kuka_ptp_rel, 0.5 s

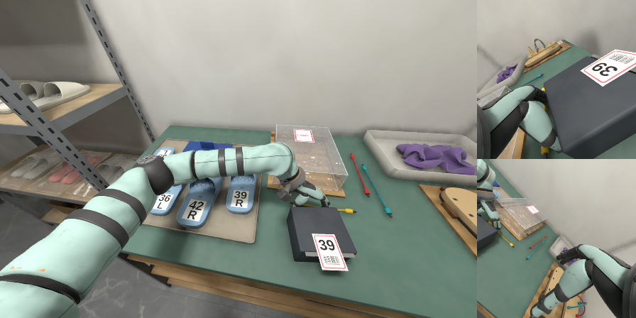R joints -28 92 88 124 142 -117 72, 337 -396 1135, -1 0 -100, 100 0 -1, 81, tips 13 -10 103, 18 89 104, 3 90 105. L joints 87 28 -68 88 112 -65 18, 457 -116 873, -27 -6 -96, -23 97 0, 63, tips 5 -4 104, 12 -81 104, 3 -78 105. Torso joints 177. Base. Head 11 30. Camera 199 16 1298, 72 17 -67, 19 -98 -4

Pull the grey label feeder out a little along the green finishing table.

R: PTP_REL {A1 -0.01, A2 0.03, A3 0.07, A4 0.06, A5 0.05, A6 -0.05, A7 0.11}
L: PTP_REL {A1 -0.10, A2 0.60, A3 -0.51, A4 2.69, A5 -1.62, A6 0.82, A7 2.27}
L: GRIP(65.1)
L: SET_thumb({thumb_x 8.9, thumb_y 2.5, thumb_z -0.4})
L: SET_index({index_x 2.8, index_y 2.8, index_z -0.4})
SET_base({forward -0.3, left 0.0, turn_left -0.02})
